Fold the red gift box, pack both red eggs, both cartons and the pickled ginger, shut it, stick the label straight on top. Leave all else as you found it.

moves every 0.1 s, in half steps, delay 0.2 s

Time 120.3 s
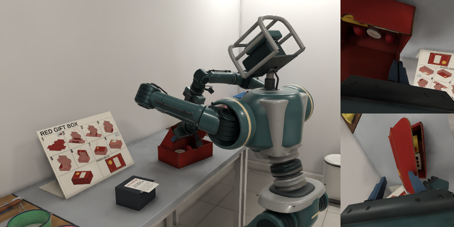C513 R517588625471588537555547431060e595549644 L497616610448558563424502435002e474548534

L498498502500500500540
L500498502500500500540
L500500500500500500533
hold
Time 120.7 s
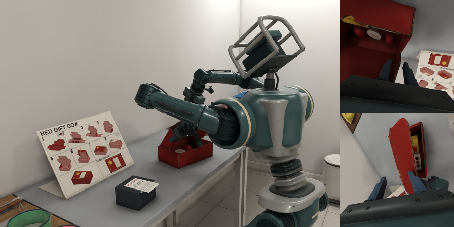C513 R517588625471588537555547431060e595549644 L498617610449559563423502436036e474549534

hold
hold
hold
L505490491
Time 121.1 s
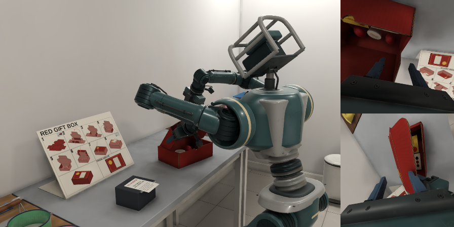C513 R517588625471588537555547431060e595549644 L498617610449559563423502436064e474549534

L518470472
L509464451
L474474431498500498500e476482412
Re502492498 L437486444497502490500e472492375
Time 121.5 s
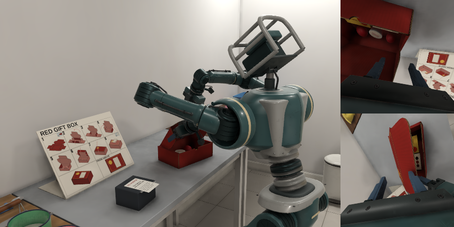C513 R517588625471588537555547431060e595549644 L500613606449559563423502436064e474547533

L417494484493506477500e473516365
L410500521490510468500e483528392
L413502546491512464500
L420504561489514462500
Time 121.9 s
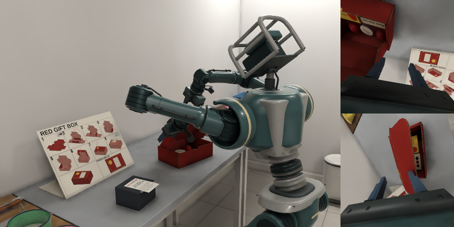C513 R517588625471588537555547431060e596548644 L485610598458567562422509438064e468546509

L429508573488514460500e495516532
L450520580486514458500e491546565
L477536586484514455500e495556590
L506550586482516455500
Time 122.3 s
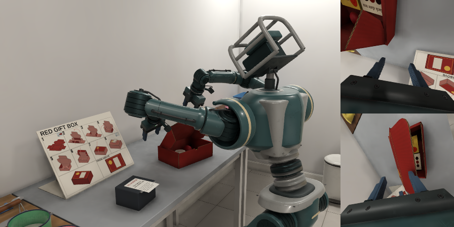C513 R517588625471588537555547431060e596548644 L468611612487580558422528444064e467550505

L532560584482516457500
L548562576483514461500
L554562571483514465500
R505506497500498500500 L552558560484512469500
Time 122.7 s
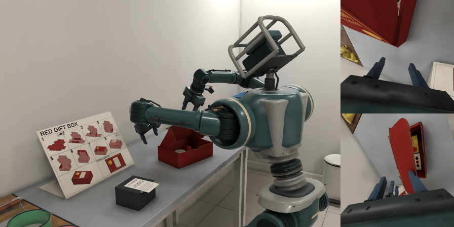C513 R517588625471588537555547431060e595548644 L471622630522585548428547449064e468563527

R514524488500494500500 L549558535489508476500
R523540481500494500500 L541554510494504485500
R521548481500496500500 L528536490e497512493
R514552486 L519516481
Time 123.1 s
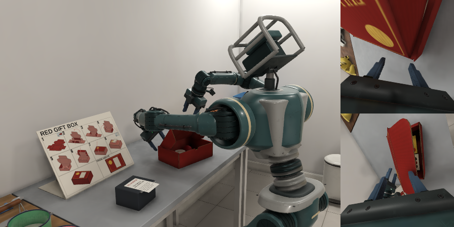C513 R519591623470588536556547432060e596549645 L482635641544582536435557449064e479576549

R507552495 L508504485500500500500
R502550502
R497546508 L500502498
R492540513
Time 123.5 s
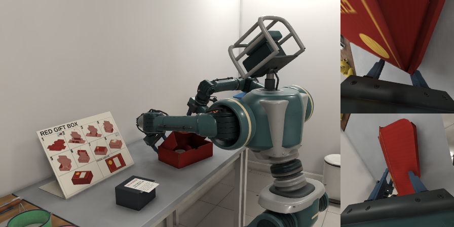C513 R521602620470588535557547433060e597554646 L486638638545582536436558449064e478578546

R488534516500500500500
R485534518496500497500
R485534520491500491500
R485534520486500488500
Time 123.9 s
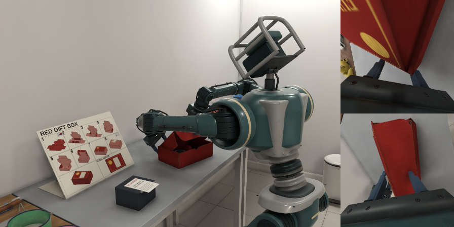C513 R520610622470589534558545432060e597559647 L486638638545582536436558449065e477578546

R485536520486500488500
R485538518489500490500e490512497
R490536511498500498500e492508497
R498532502506500503500e498512500
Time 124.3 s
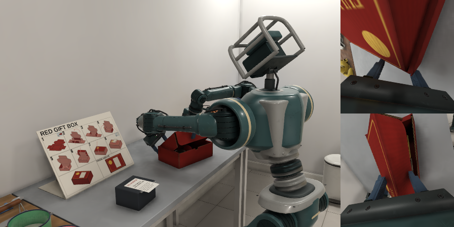C513 R517617626479595525562533428060e595564647 L486638638545582536436558449064e477578546

R505530495505500505500
R510526489
R514522486493502493500
R514518486486500488500
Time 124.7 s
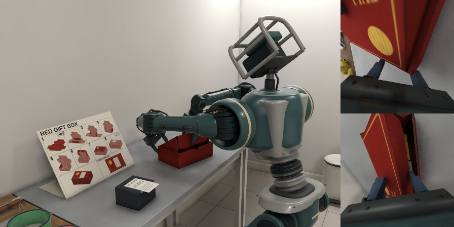C513 R517623625477593527561536429062e595566647 L486638638545582536436558449065e477578546

R510510489489500490500
hold
hold
hold
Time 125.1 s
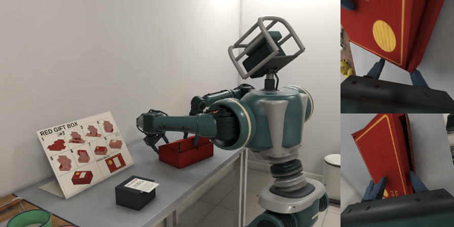C513 R519625623481596522562529427062e595568647 L486639638545582536436558449064e477578546

R510510489488500488500
R517516480475500478500
R515518480475500478500
R510518485478500483500
